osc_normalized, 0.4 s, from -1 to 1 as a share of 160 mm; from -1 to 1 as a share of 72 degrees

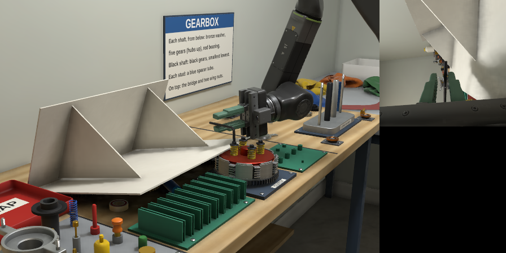R 558 118 113, 70 70 -11, -7 -8 -99, 19. Base. Camera 374 1208 394, 22 -94 -26, -97 -23 1

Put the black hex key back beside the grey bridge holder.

[-0.010, -0.011, 0.002, 0.055, -0.049, 0.015, 1.00, 0.000, 0.000, 0.000]
